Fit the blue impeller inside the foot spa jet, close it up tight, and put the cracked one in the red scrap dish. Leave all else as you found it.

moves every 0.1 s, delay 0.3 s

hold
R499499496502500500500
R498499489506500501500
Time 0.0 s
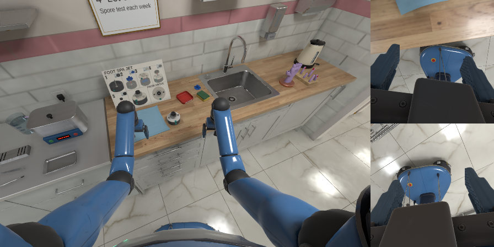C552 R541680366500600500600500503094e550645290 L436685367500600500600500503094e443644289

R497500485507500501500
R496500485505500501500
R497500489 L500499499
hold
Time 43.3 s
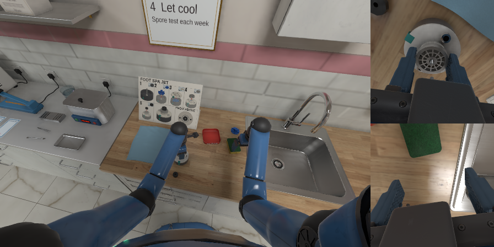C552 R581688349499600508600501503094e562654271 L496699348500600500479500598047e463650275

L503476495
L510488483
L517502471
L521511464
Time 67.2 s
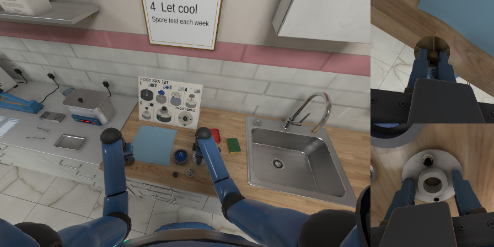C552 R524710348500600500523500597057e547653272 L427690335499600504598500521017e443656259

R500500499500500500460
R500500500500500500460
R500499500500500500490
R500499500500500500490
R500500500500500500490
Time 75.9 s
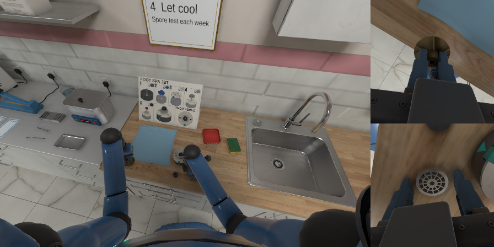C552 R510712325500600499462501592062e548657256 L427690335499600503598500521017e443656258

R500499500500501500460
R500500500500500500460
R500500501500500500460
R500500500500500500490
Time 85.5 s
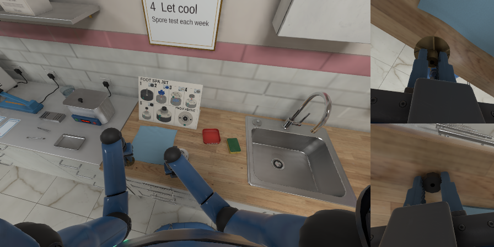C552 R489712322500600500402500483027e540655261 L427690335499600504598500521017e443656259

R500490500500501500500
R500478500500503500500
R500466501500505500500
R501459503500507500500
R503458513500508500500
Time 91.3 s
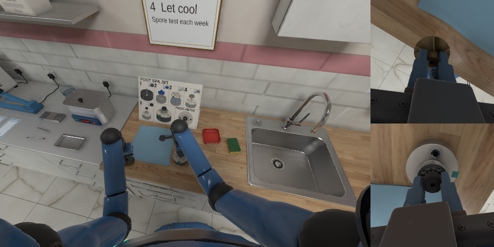C552 R496695348500600500502500400027e535649280 L427690335499600504598500521017e443656259

R500502499500512500500
hold
hold
hold
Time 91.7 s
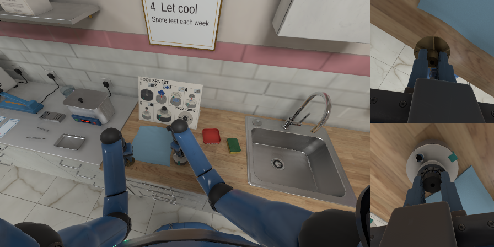C552 R496695348500600500436500423027e535649279 L427690335499600503598500521017e443656259

R500499500500496500500
R500498500500477500500
R500498500500456500500
R500499500500446500500
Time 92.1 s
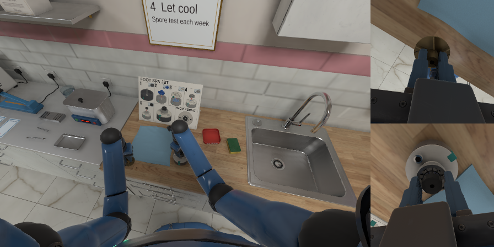C552 R496695348500600500435500424036e535649279 L427690335499600504598500521017e443656259

R500499500500445500500
R500499500500445500500
R501500499500445500500
R501500499500444500500
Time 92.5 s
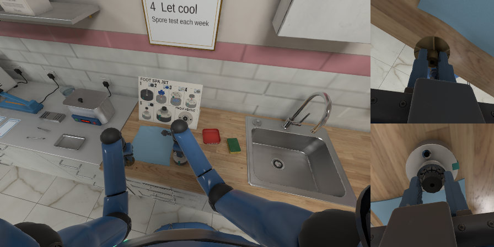C552 R496695348500600500485500401036e535649279 L427690335499600504598500521017e443656259

R500500500499444500500
R500500500499445500500
R500500500500445500500
R500500500500445500500
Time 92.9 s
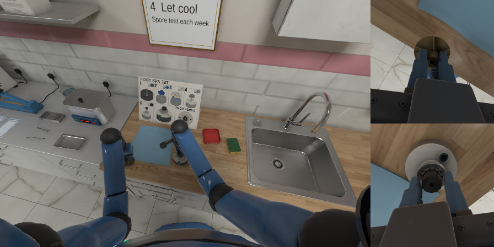C552 R496695347500600500564500423036e535649279 L427690335499600504598500521017e443656259

R500500500500445500500
R500499500500444500500
R500499500500444500500
R500500500500445500500
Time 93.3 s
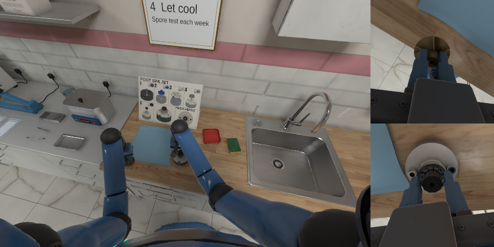C552 R496695348500600500600500497036e535649279 L427690335499600503598500521017e443656259

R500500499500445500500
R500500499500445500500
R500500500500444500500
R500500500500444500500
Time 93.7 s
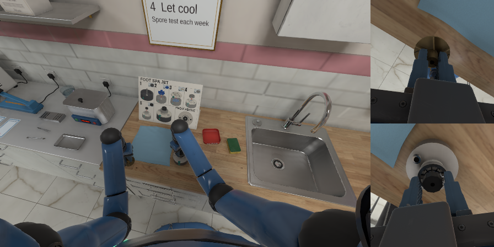C552 R496695348500600500569500573036e535649279 L427690335499600504598500521017e443656259

R500499500500445500500
R500499500500445500500
R500500500500445500500
R500500500500444500500
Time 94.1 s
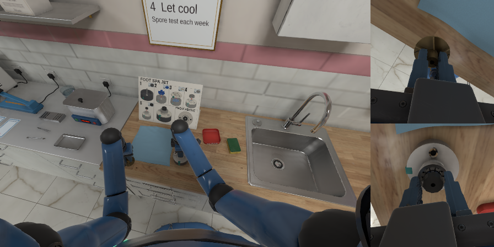C552 R496695348500600500491500600036e535649279 L427690335499600504598500521017e443656259

R500500500500444500500
R500500499500445500500
R500500499500449500464
R501499500500468500500
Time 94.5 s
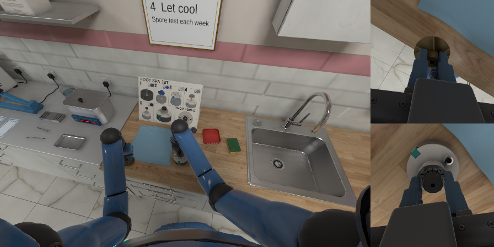C552 R496695348500600500420500559036e535649279 L427690335499600504598500521017e443656259

R501499500500489500500
R500500500
hold
hold
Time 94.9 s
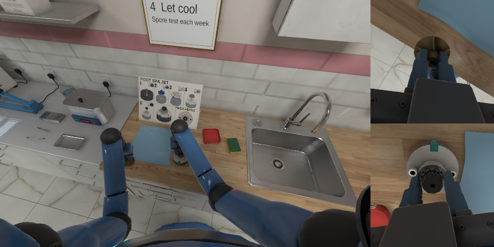C552 R496695348500600500400500494036e535649279 L427690335499600504598500521017e443656259

hold
hold
R500502500500523500500
R501505500500547500500
R501505500500555500500
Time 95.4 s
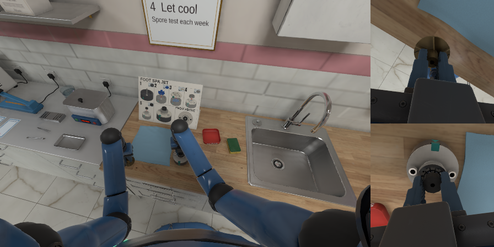C552 R496695348500600500400500493027e535649279 L427690335499600504598500521017e443656259

R501505500500556500500
R501505500500556500500
R501505500500556500500
R501505500500556500500
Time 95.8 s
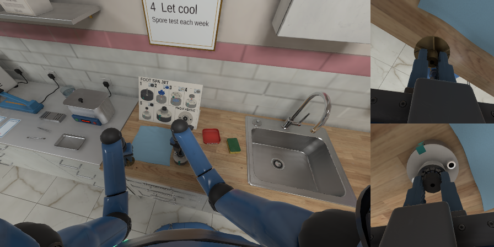C552 R496695348500600500417500555027e535649280 L427690335499600504598500521017e443656259

R501505499500556500500
R501505499500556499500
R501505499500556499500
R501505499500557500500
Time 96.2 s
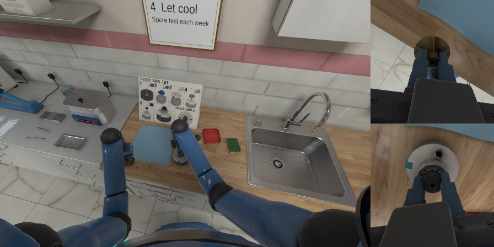C552 R496695348500600500486500599027e535649280 L427690335499600504598500521017e443656259

R501505499500557500500
R501505499500556500500
R501505499499556500500
R501505499499556500500
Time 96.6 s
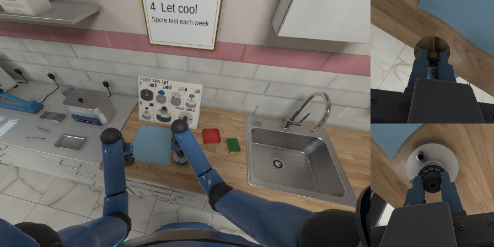C552 R496695348500600500565500576027e535649279 L427690335499600504598500521017e443656259

R501505499500556500500
R501505499500556500500
R501505499499556500500
R501505499500556500500
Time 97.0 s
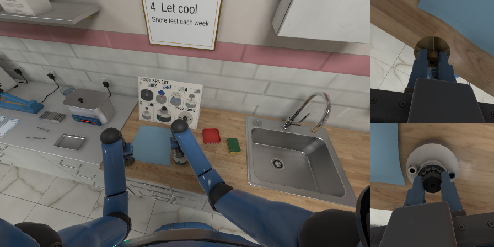C552 R496695348500600500600500502027e535649279 L427690335499600504598500521017e443656259

R501505499500556500500
R501505499500557500500
R501505499500557500500
R500505499500556500500
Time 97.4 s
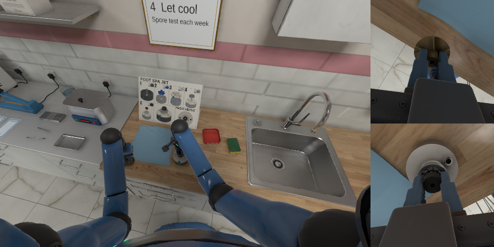C552 R496695348500600500568500427027e535649279 L427690335499600504598500521017e443656259

R500505499500556500500
R500504499500556500500
R500502499500552500510
R501502499500533500509
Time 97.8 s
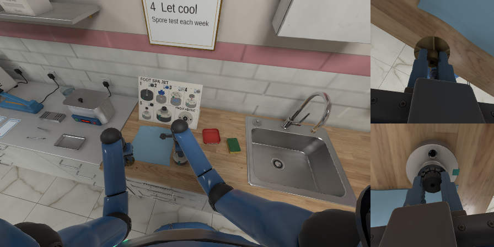C552 R496695348500600500490500401027e535649279 L427690335499600504598500521017e443656259

hold
hold
R500500500500497500500
R500499500500477500500
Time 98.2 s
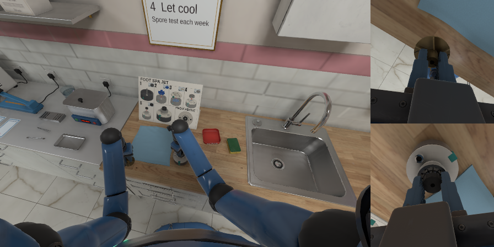C552 R497695347500600500435500424035e535649279 L427690335499600503598500521017e443656259

R499497500500455500500
R499498500500446500500
R500499500500445500500
R501500500500445500500
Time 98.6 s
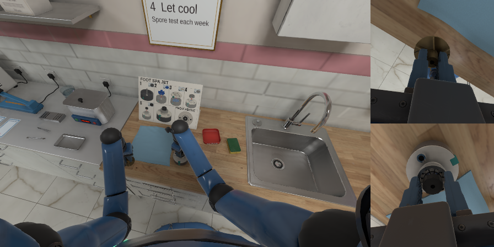C552 R497695348500600500455500411036e535649279 L427690335499600504598500521017e443656259

R500500500500445500500
R500500500500444500500
R500500500499444500500
R500500500499445500500
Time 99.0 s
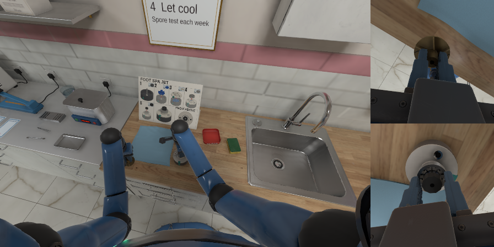C552 R497695348500600500537500407036e535649279 L427690335499600504598500521017e443656259

R500499500500445500500
R500500500500445500500
R500500499500445500500
R500500499500444500500
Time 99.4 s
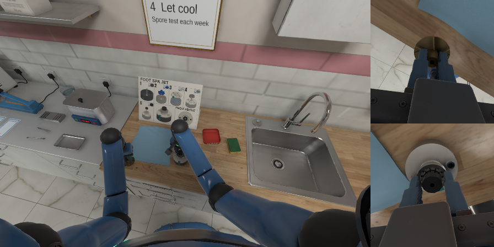C552 R496695348500600500594500466036e535649279 L427690335499600504598500521017e443656259

R500500500500444500500
R500500500500445500500
R500499500500445500500
R500499500500444500500
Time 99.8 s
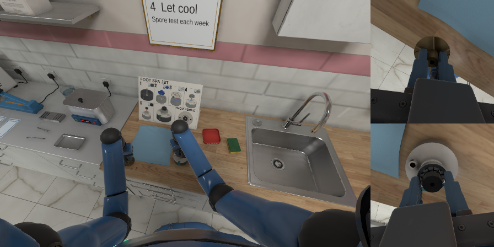C552 R496695348500600500588500548036e535649279 L427690335499600504598500521017e443656259

R500500500500445500500
R501500500500445500500
R501500500500445500500
R500500499500444500500
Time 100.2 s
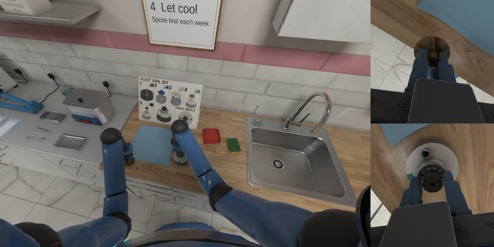C552 R496695348500600500522500597036e535649279 L427690335499600503598500521017e443656259

R500500499500444500500
R500499500500445500500
R500499500500445500500
R500500500500444500500
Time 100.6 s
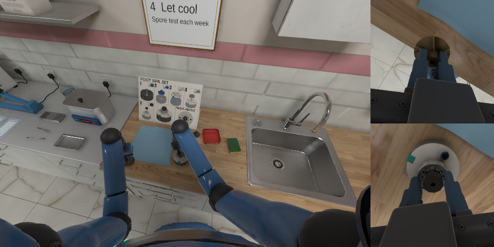C552 R496695348500600500442500581036e535649279 L427690335499600504598500521017e443656259

R500500500500448500464
R500499500500468500500
hold
hold
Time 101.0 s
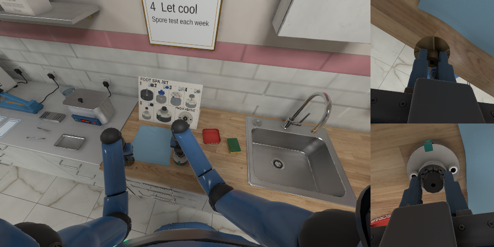C552 R497695348500600500401500511036e535649279 L427690335499600504598500521017e443656259

hold
hold
hold
hold
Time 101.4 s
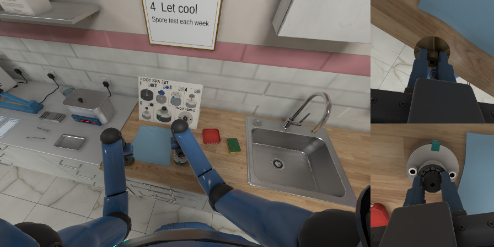C552 R496695348500600500400500493027e535649279 L427690335499600504598500521017e443656259

hold
hold
R500501499
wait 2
R501503500500523500500
R501506500500547500500
R501506500500555500500
R501506500500556500500
R501506499500556500500
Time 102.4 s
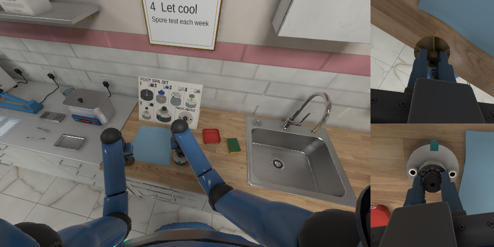C552 R496695348500600500400500507027e535649279 L427690335499600504598500521017e443656259

R501506499500556500500
R501506499500556500500
R501506499500556499500
R501506499500557499500
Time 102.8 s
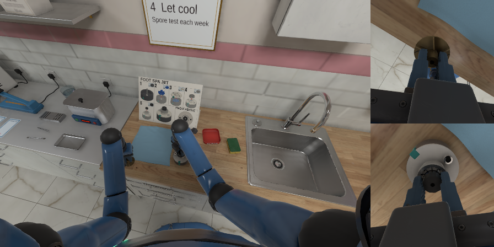C552 R496695348500600500438500578027e535649280 L427690335499600504598500521017e443656259

R501506499500557500500
R501506499500556500500
R501506499500556500500
R501506499500556500500
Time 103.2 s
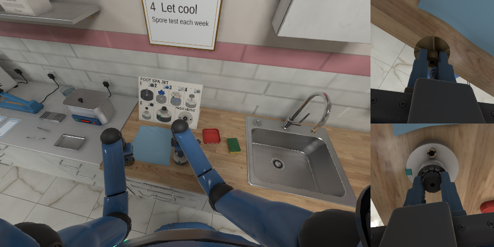C552 R496695348500600500518500598027e535649280 L427690335499600504598500521017e443656259

R501506499499556500500
R501506499499556500500
R501506499499556500500
R501506499499556500500
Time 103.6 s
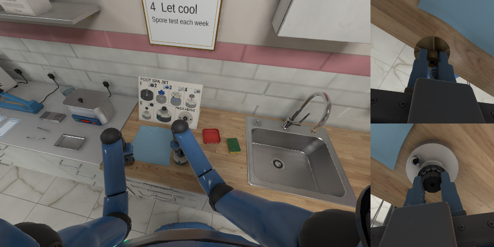C552 R496695348500600501585500552027e535649279 L427690335499600504598500521017e443656259

R501506499500556500500
R501506499500556500500
R501506499499556500500
R501506499500556500500
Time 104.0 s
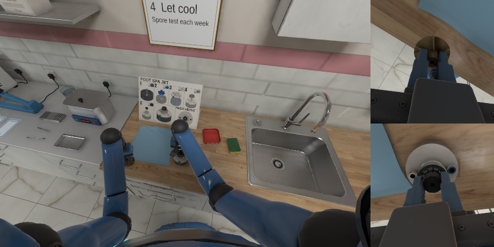C552 R496695348500600500596500471027e535649279 L427690335499600504598500521017e443656259

R501506499500556500500
R501506499500556500500
R501506499500557500500
R501505499500557500500
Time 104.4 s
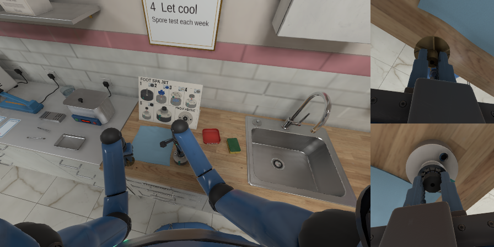C552 R496695348500600500542500409027e535649279 L427690335499600504598500521017e443656259

R501503499500552500510
R501503499500532500509
R501503499500512500500
hold
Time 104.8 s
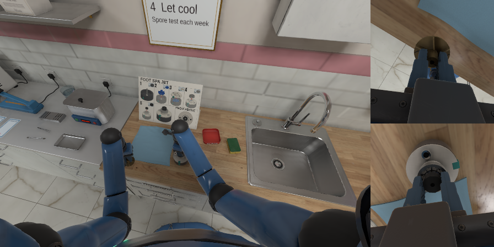C552 R497695348500600500459500409027e535649279 L427690335499600504598500521017e443656259

R500500500500497500500
R500499500500477500500
R500498500500455500500
R500498500500446500500
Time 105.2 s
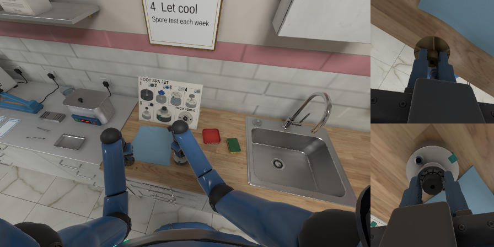C552 R497696347500600500435500424036e535649278 L427690335499600503598500521017e443656259

R500499500500445500500
R500500500499445500500
R500500500499445500500
R500500500500445500500
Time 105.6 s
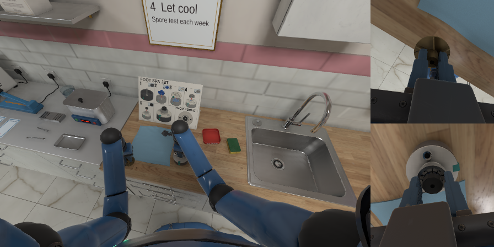C552 R497695348501600500485500401036e535649279 L427690335499600504598500521017e443656259

R500500500500445500500
R500500499500444500500
R500499500500444500500
R500500500499445500500
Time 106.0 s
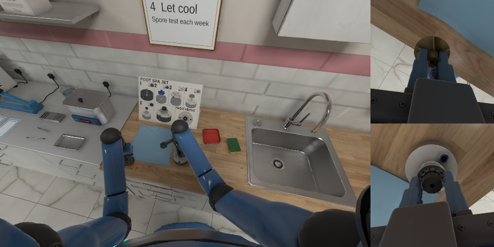C552 R497695348500600500563500423036e535649279 L427690335499600504598500521017e443656259

R500500500499445500500
R500500500500444500500
R500500500500444500500
R500500499500445500500
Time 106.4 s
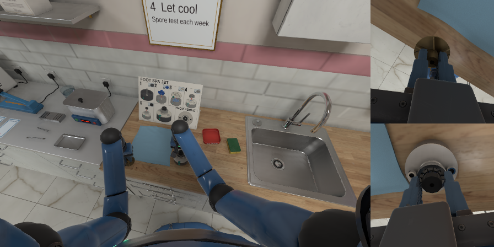C552 R497695348500600500600500497036e535649279 L427690335499600504598500521017e443656259

R500499499500445500500
R500499500500445500500
R500500500500445500500
R500500500500445500500
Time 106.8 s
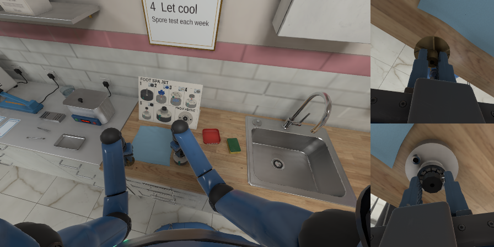C552 R497695348500600500569500573036e535649279 L427690335499600503598500521017e443656259

R500500500500444500500
R500499500500444500500
R500500500500445500500
R500500500500445500500
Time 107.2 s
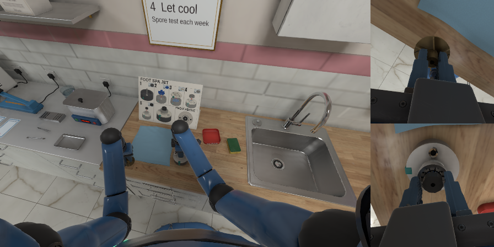C552 R497695348500600500492500600036e535649279 L427690335499600504598500521017e443656259

R500500499500445500500
R500499499500445500500
R501500500500448500464
R501500500500468500500
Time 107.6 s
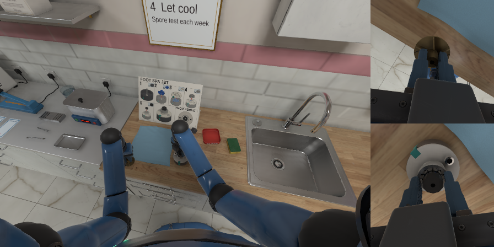C552 R497695348500600500420500559036e535649279 L427690335499600504598500521017e443656259

R500500500500489500500
hold
hold
hold
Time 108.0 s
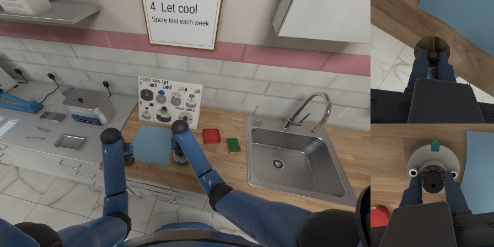C552 R497695348500600500400500494030e535649279 L427690335499600504598500521017e443656259

R500502500500524500500
R501504500500547500500
R501504500500555500500
R501505500500556500500
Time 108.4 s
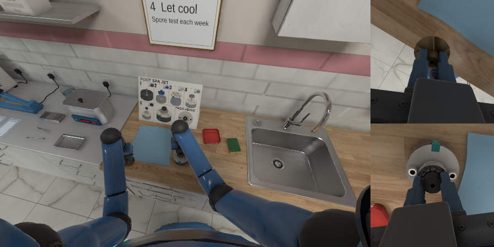C552 R497695348500600500400500497027e535649279 L427690335499600504598500521017e443656259

R501505500500556500500
R501505500500556500500
R501505500500556500500
R501505499500557500500
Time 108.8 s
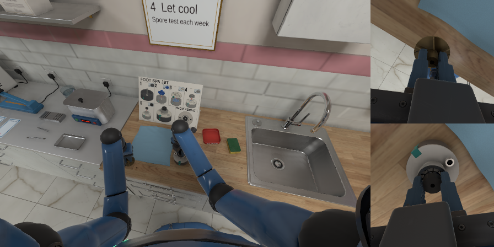C552 R497696348500600500430500572027e535649279 L427690335499600504598500521017e443656259

R502505499500557500500
R502505499500556500500
R502505499500556499500
R501505499500556500500
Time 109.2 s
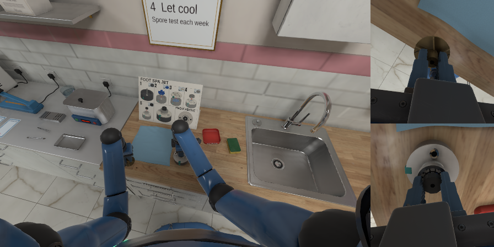C552 R497696348500600500508500600027e535649279 L427690335499600504598500521017e443656259

R501505499500556500500
R501505499500556499500
R501505499499556500500
R501505499499556500500
